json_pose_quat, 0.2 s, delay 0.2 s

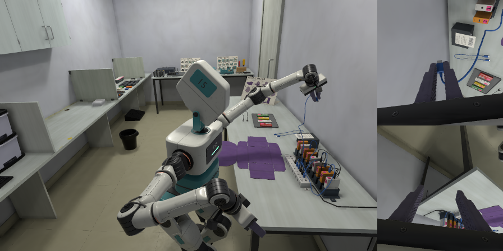R 428 -329 212, 33 47 -82, -82 57 0, 70. L 572 552 431, 21 66 -72, -75 -36 -55, 15. Base. Camera 531 -923 860, -46 79 -40, 88 48 -6
{"right": {"position": [0.428, -0.329, 0.212], "rotation": [0.266, -0.443, 0.844, 0.140], "gripper": 0.070}, "left": {"position": [0.572, 0.552, 0.431], "rotation": [0.369, -0.822, 0.429, 0.063], "gripper": 0.015}, "base": [0.000, 0.000, 0.000]}

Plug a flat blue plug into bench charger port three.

{"right": {"rotation": [0.267, -0.443, 0.844, 0.141]}, "left": {"position": [0.587, 0.436, 0.461], "rotation": [0.351, -0.661, 0.656, 0.097], "gripper": 0.000}}
